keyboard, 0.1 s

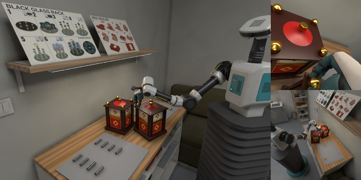R 22 486 1057, -1 100 -1, -47 1 88, 17, tips 16 31 124, 24 61 125, 7 64 125, -10 42 56, -22 42 51. Base. Camera 724, 0 33 94, 100 0 0

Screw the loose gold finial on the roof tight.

> e9 x15
